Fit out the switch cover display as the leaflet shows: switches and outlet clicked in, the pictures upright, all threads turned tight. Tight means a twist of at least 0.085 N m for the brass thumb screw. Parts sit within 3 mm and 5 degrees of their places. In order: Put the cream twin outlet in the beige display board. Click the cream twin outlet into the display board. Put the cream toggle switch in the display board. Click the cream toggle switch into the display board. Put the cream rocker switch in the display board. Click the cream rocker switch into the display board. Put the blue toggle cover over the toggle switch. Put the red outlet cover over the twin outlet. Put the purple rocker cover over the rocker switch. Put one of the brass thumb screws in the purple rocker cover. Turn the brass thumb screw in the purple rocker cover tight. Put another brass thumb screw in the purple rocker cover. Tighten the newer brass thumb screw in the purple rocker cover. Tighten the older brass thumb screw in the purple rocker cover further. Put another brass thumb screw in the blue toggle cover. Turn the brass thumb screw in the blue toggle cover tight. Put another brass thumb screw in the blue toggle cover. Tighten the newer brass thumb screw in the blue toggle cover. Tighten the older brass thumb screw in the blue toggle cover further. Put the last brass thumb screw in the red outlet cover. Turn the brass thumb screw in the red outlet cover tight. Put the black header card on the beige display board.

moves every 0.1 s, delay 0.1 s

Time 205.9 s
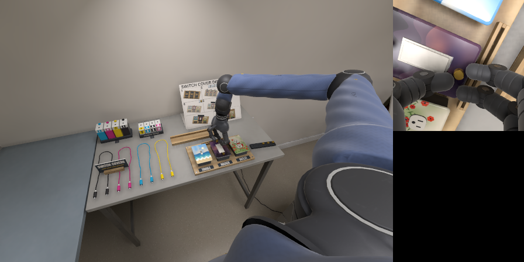C544 R530682416500600500441500581008t500483659i515518661m485508657e625572374 E468543

R497498500501464500500t500507500i500494500m500498502
R498498500500483500500t500507500m500497501
R499498499500496499500i500495500m500496501
Rt500499500i500494499m500495500
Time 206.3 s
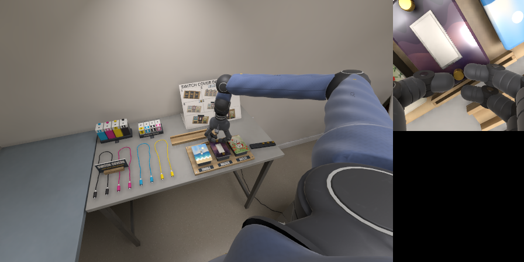C544 R529682417499600500406500534007t500485659i515515661m485513660e625572374 E468543

R499498499500500500500i500499499m500495500
Ri500499499m500498500
R501499498t500507497i500495497m500497498
Rt500513493i500490495m500493495
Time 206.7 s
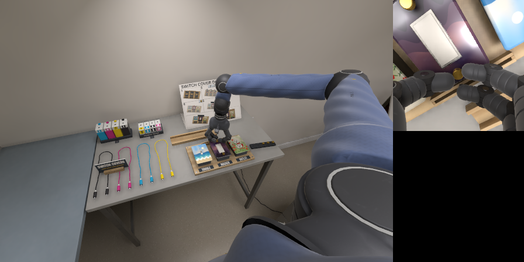C544 R529682417500600500406500533005t500483659i515513661m485509660e624572374 E468543

Rt500516490i500486492m500490493
hold
R499498499500511500500t500516490i500483491m500494497e501497500
R500498498500530500500
